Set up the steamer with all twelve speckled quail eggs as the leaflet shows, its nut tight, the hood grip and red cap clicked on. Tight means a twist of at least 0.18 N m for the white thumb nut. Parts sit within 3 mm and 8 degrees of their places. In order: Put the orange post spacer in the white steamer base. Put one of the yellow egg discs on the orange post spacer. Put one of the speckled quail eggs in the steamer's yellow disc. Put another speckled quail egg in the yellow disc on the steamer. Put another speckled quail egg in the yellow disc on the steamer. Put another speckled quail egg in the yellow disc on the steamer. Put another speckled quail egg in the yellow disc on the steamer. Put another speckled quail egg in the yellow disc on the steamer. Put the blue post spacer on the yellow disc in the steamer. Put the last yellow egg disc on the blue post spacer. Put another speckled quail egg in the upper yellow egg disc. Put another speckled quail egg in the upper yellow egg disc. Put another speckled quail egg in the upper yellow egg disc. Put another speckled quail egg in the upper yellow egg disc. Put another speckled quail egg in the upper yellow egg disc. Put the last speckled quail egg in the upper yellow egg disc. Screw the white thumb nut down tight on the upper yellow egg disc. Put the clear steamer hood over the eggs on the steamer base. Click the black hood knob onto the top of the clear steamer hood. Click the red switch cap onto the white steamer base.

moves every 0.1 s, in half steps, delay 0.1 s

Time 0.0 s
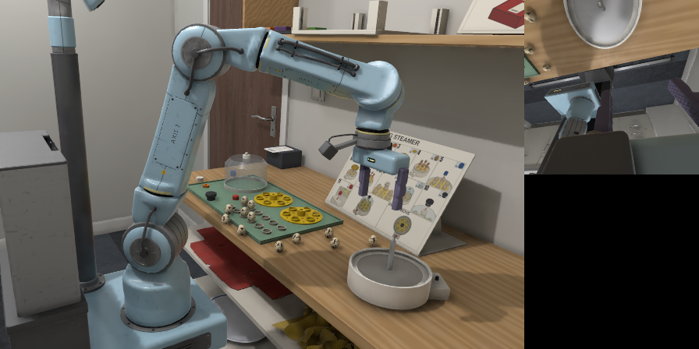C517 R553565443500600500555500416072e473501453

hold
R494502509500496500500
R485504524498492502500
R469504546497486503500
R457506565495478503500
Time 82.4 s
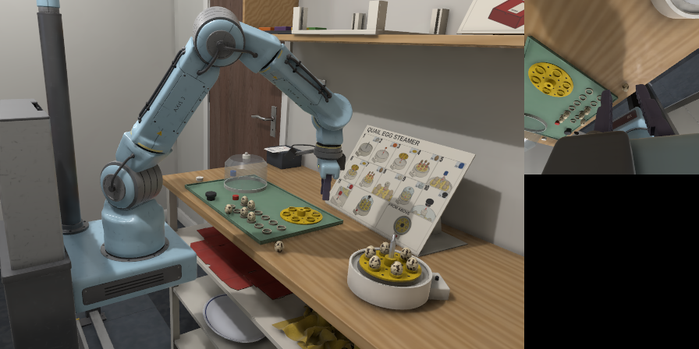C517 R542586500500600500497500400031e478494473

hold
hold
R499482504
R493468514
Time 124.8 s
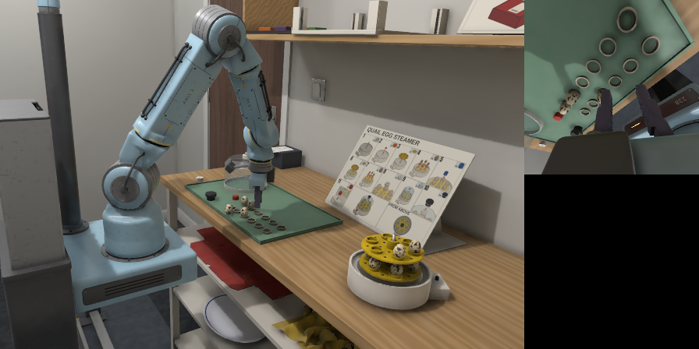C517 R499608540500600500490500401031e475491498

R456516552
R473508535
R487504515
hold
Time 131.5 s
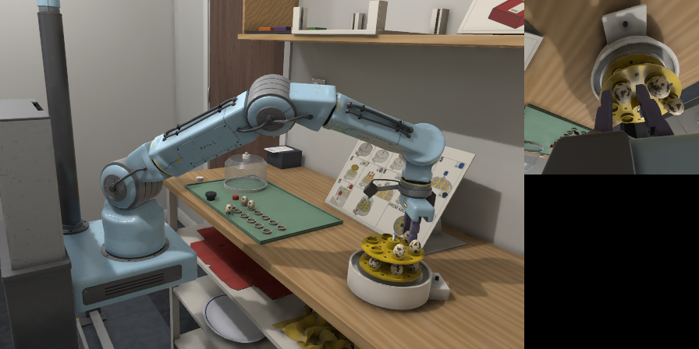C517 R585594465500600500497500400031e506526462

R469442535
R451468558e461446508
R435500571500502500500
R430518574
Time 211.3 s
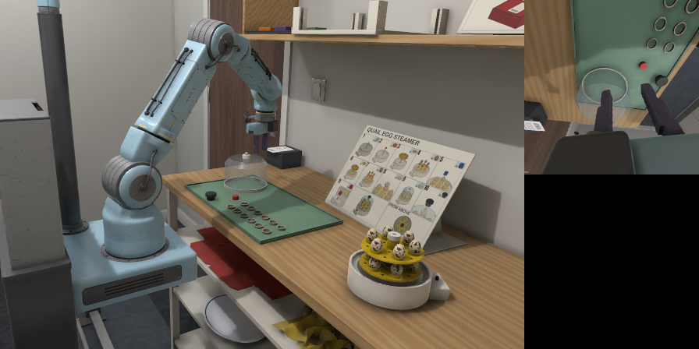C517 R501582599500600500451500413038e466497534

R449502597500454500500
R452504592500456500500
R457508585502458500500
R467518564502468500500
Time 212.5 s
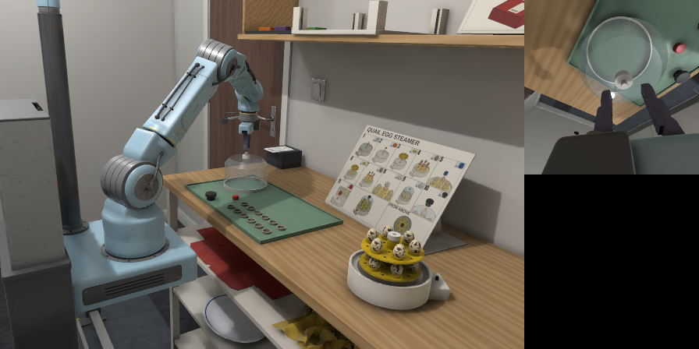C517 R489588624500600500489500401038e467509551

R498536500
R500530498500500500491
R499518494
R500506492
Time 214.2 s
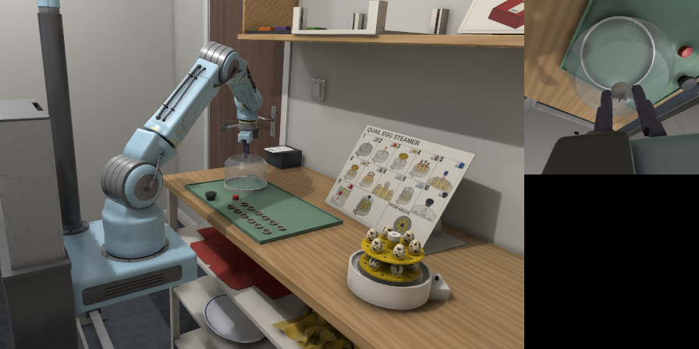C517 R488594623500600500489500401027e468510551

R518428468
R533442442
R542464421500498500500
R549480412
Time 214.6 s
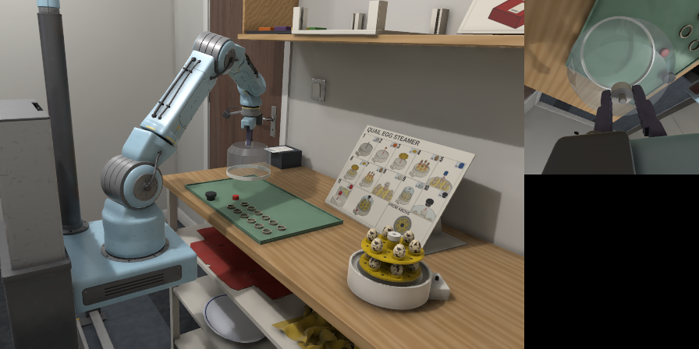C517 R492581616500600500489500401027e467503543

R550482409
R550484408
R550484408e507474435
R548484410
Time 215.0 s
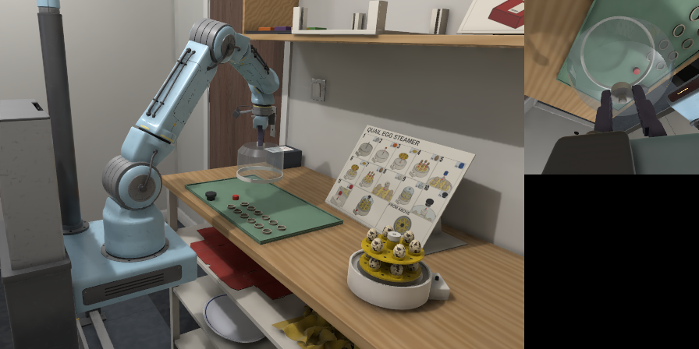C517 R503577596500600500490500401027e467495529

R551484411
R550484409500498500500
R550484409
R550484409
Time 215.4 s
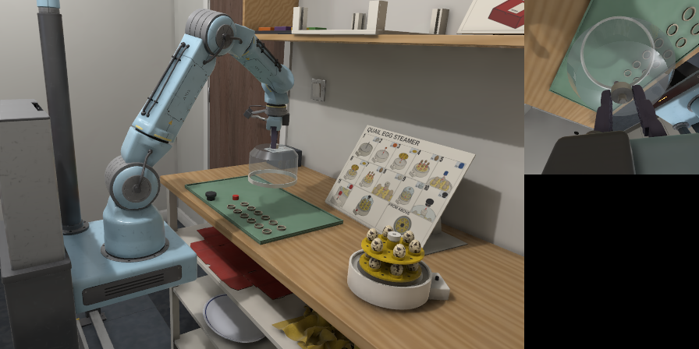C517 R513574576500600500490500400027e467490517

R548484410
R548484410
R550486408
R550486408
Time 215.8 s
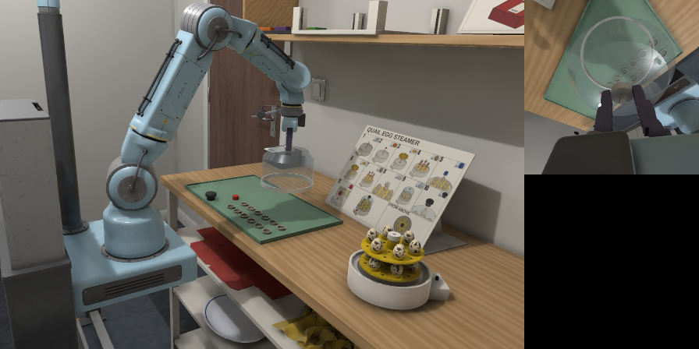C517 R523570556500600500491500400027e466488507

R550484409
R550484409
R550484409500498500500
R550484408e514504462
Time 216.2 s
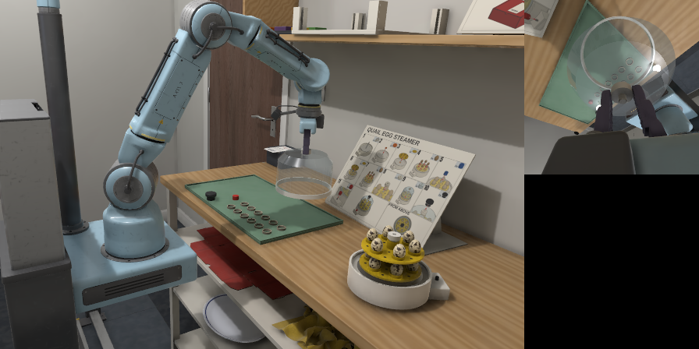C517 R534567536500600500491500400027e467487500

R550486409
R550486409
R549484412
R550484408
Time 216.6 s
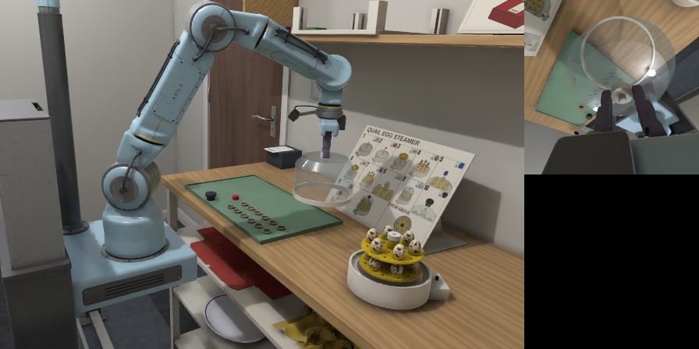C517 R545564516500600501492501400027e471488493

R548486410
R549486412500498498500
R550484409
R552484407
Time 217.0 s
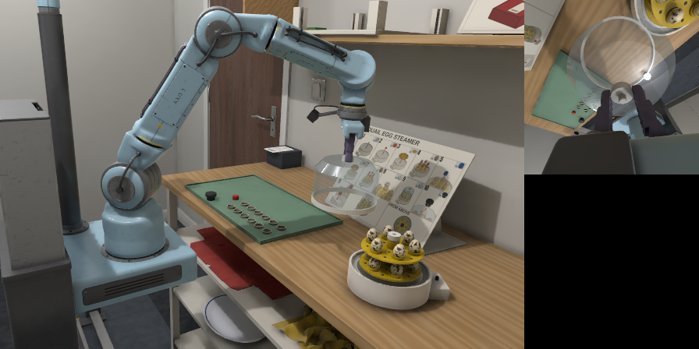C517 R555561497500600500492500400027e476492486

R550484408
R550486409
R550486408e546540457
R547492412
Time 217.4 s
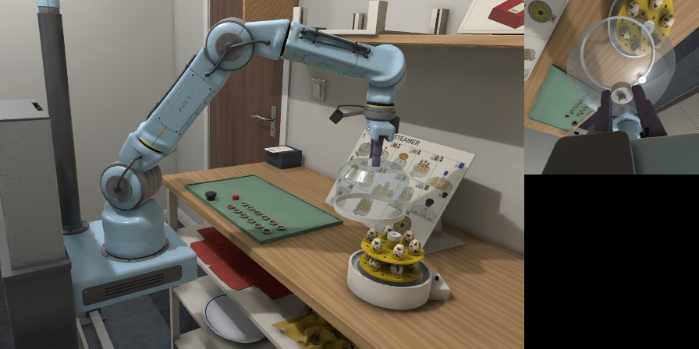C517 R566557477500600500493500400027e485498479

R541498422
R528512451
R513524477
R503518495
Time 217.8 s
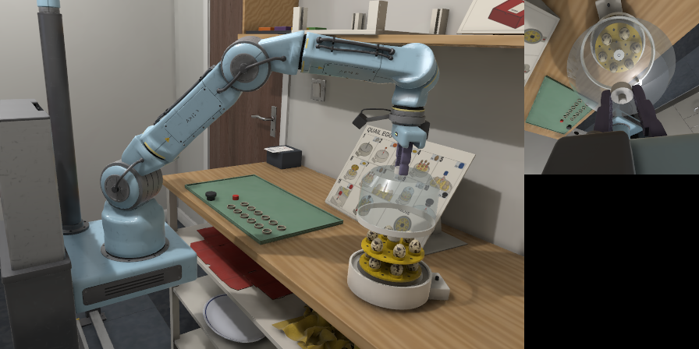C517 R574557460500600500493500400027e493507471

hold
hold
hold
R498512500
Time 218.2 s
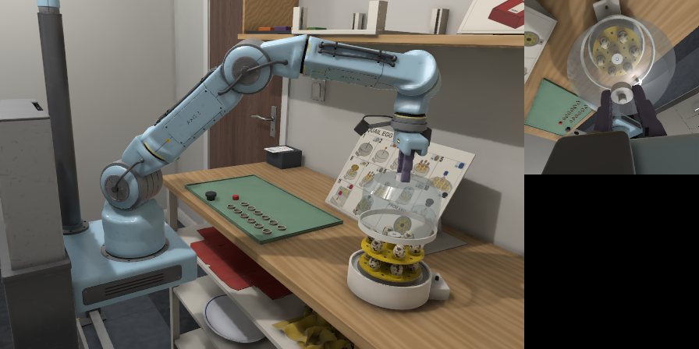C517 R575560460500600500493500400027e494507471

R498528498
R498546498
R498560500
R500566500
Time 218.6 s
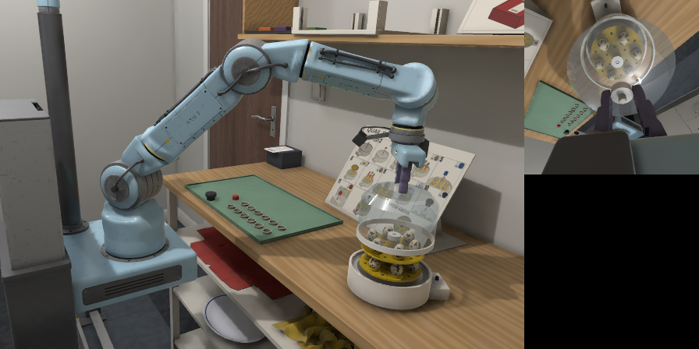C517 R574569460500600500493500400027e494508470

R500564500
R500546500
R498530500
R498514500
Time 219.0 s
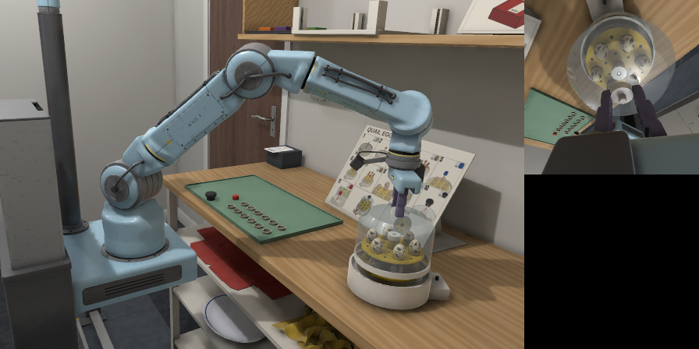C517 R574579460500600500493500400027e495509469

hold
hold
R502504500
R502512500
R500514500
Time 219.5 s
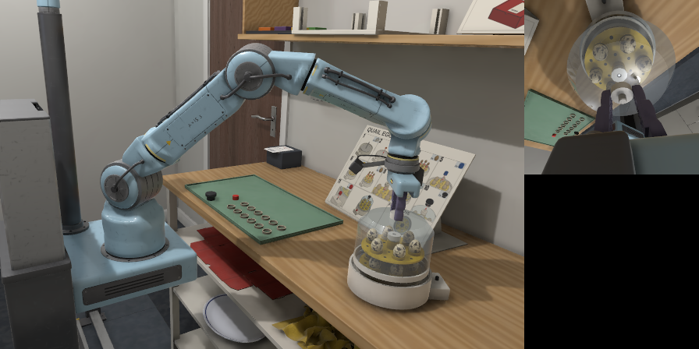C517 R574581460500600500493500400027e496510469

R498512500
R500512500
R500512500500498500510
R500506500500498500506
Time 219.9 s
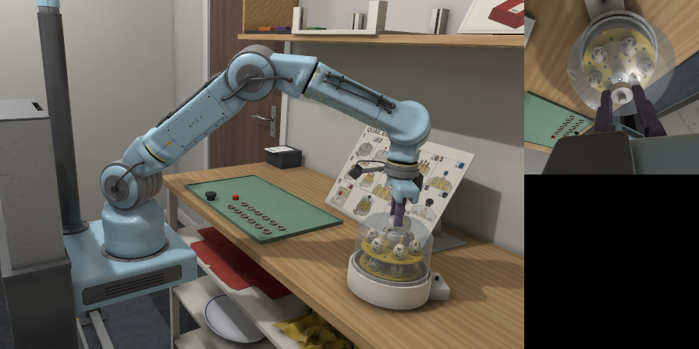C517 R574584460500600500493500400027e496511469

hold
hold
R500500500500500500504
R500500502
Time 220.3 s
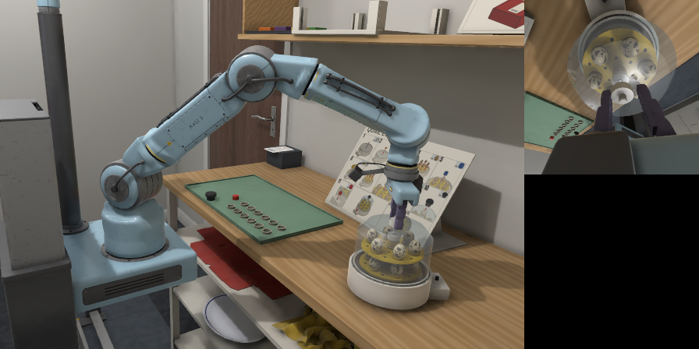C517 R574585460500600500494500400033e497511469

R501500504
R501500504
hold
hold
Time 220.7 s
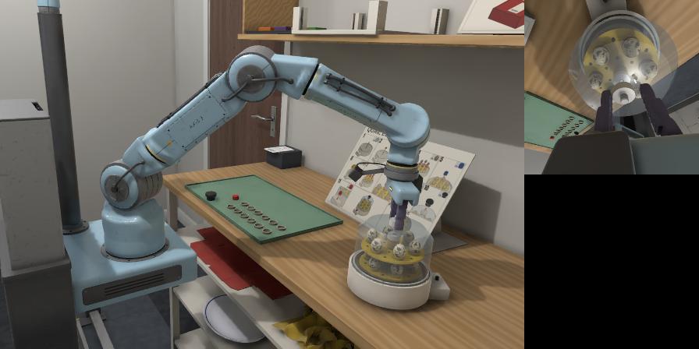C517 R574585460500600500494500400037e497511469

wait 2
R498482500
R495466505
R475468528
R452486553500498500500e461458517
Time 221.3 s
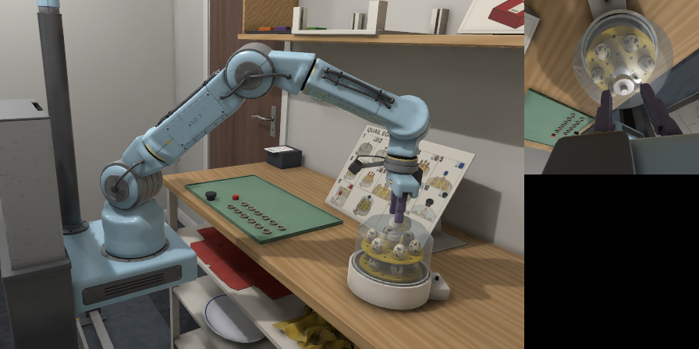C517 R573580461501600500493500400037e495509470

R437500569500494500500
R430512574500494500500
R428518577500494502500
R425518579500494502500
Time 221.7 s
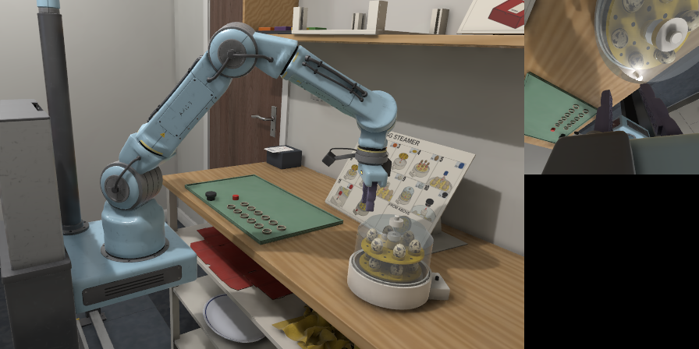C517 R560581476501600500497500400037e486500475

R427516577500494500500
R427518579500494500500
R428518577500496500500
R428518577500494500500
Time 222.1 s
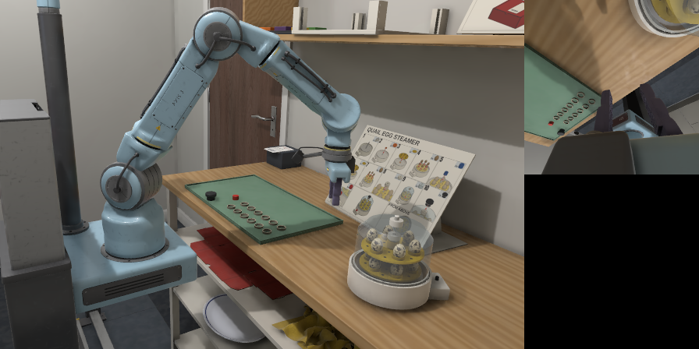C517 R542586496501600500501500400037e474491484

R427516579500494502500
R427518579498494502500e471484527
R428518577500494500500e475486526
R428518575500494500510e476486530
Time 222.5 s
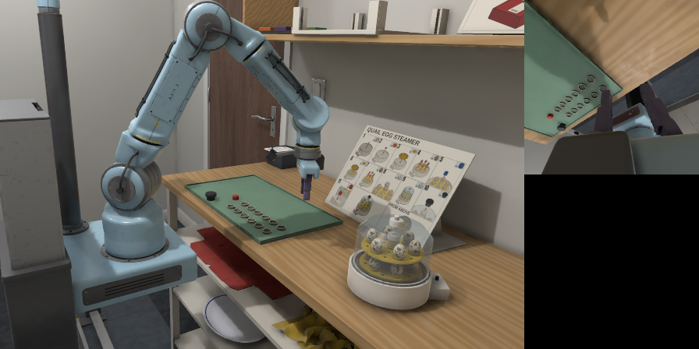C517 R529589511500600500505500400037e469488489

R427518577500494500500e476490532
R428518577500494500500
R427518579
R429516579500496502500
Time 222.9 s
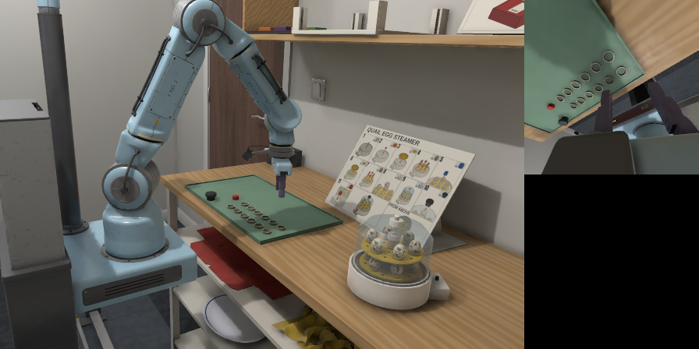C517 R513593528501600500509500400047e464485496

R427518577500494502500
R428518575500494500500
R427518577500494500500
R427518579500494500500
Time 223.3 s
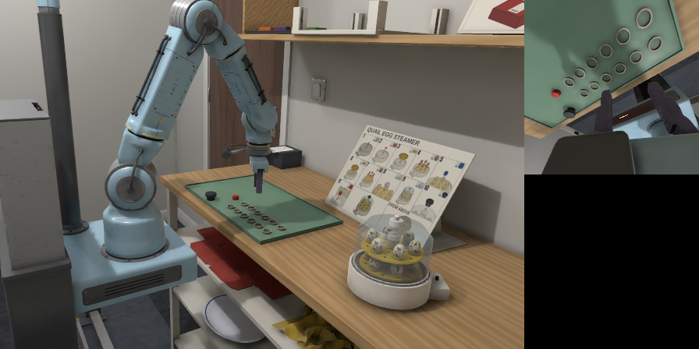C517 R497597545500600500513500401047e461485504

R429518579500494500500
R430518576500494502500
R428518577500494502500
R427518577500494500500e497514554
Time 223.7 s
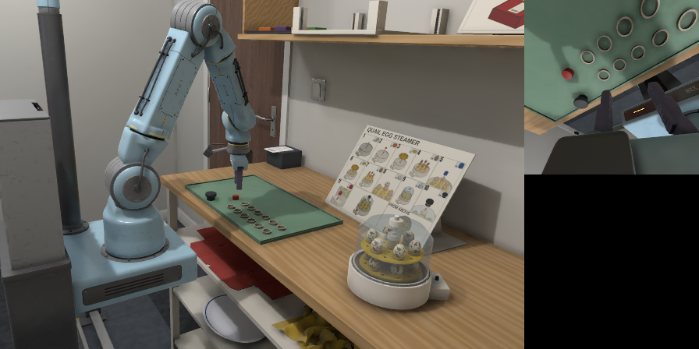C517 R482601562500600500517500402047e460486515

R427518577500494500500
R428518577
R432522572502496500500
R440526564502494500500
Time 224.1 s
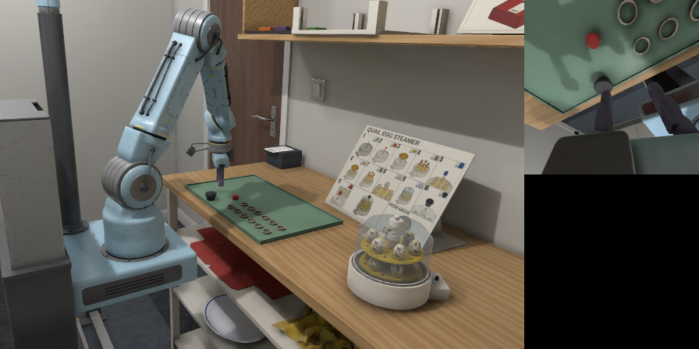C517 R466605579500600500521500402047e458490528

R462530541
R483532518
R495520503
hold
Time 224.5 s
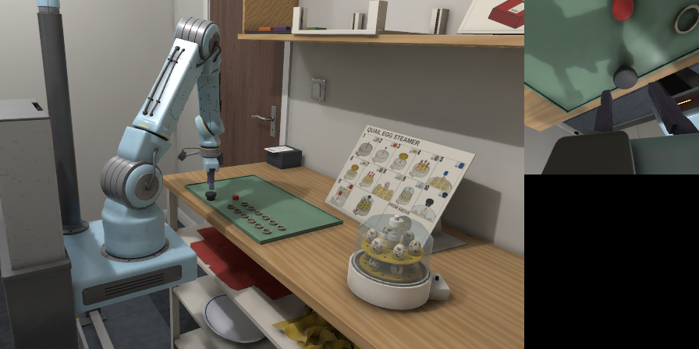C517 R459612587500600500523500403047e456495539

R502500500
hold
hold
hold
R500510500
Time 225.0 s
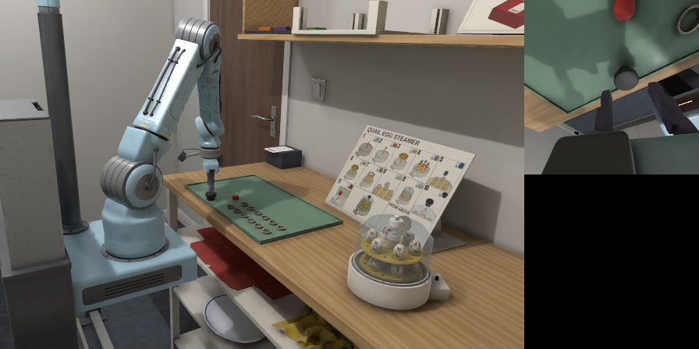C517 R459612587500600500523500403047e456495539

R502522500
R502532500
R502532500
R502526500
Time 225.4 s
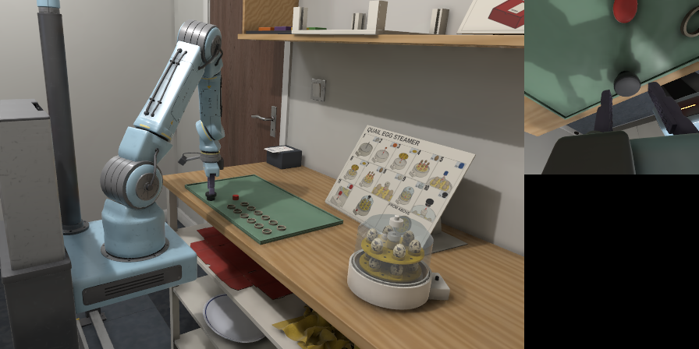C517 R460616587500600500523500403047e457497542

R502518500500500500491
R501510496
R501504494
R501500496
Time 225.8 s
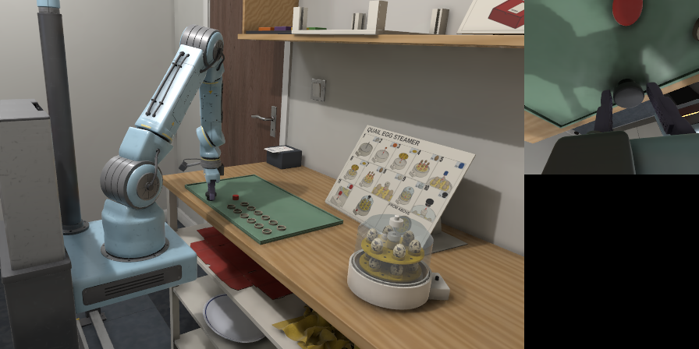C517 R460621586500600500523500403038e458499545

hold
R500500500500500500491
hold
hold
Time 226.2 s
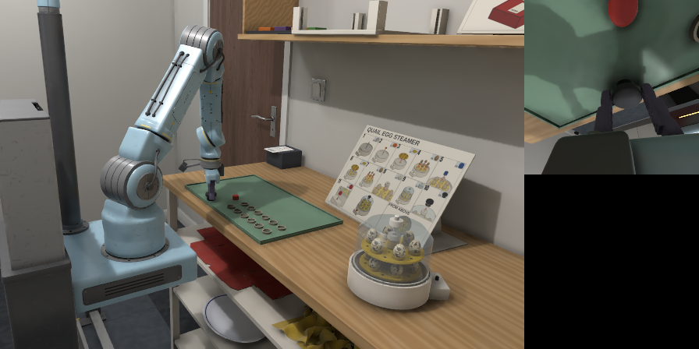C517 R460621586500600500523500403037e458499544

R500500500500500500490
hold
hold
R500480500
